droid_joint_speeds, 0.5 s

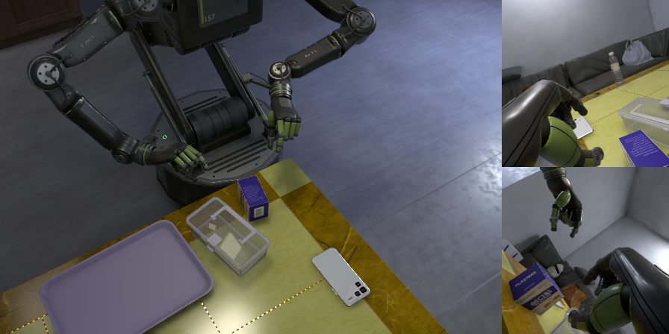R joints 28 75 -87 102 -123 -53 158, 392 -261 558, 76 39 -52, 25 56 79, 24, tips 15 19 125, 15 74 125, 7 43 74, -10 40 66, -21 39 60. L joints 63 27 -100 114 -21 -61 113, 474 -64 630, 46 -49 -74, -79 14 -59, 32, tips 15 -14 124, 15 -79 126, 7 -43 74, -10 -40 66, -21 -39 60. Torso joints 143. Camera 1262 -627 1657, -56 34 -76, 53 85 0

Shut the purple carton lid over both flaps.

done
